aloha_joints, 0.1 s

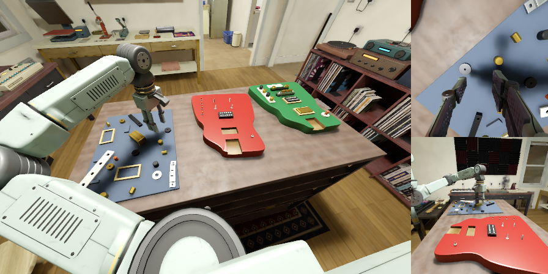R joints -63 104 76 103 72 100 87, 692 72 81, 0 0 -100, -75 66 0, 47. Torso joints 618. Base. Head -14 48. Camera 232 -19 466, 65 -16 -74, -24 -97 0
[-1.098, 1.819, 1.323, 1.805, 1.265, 1.744, 1.523, 0.39, 0.618, 0.000, 0.000, 0.000, -0.243, 0.838]

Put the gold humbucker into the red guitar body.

[-1.194, 1.787, 1.332, 1.790, 1.301, 1.748, 1.744, 0.39, 0.618, 0.000, 0.000, 0.000, -0.242, 0.838]
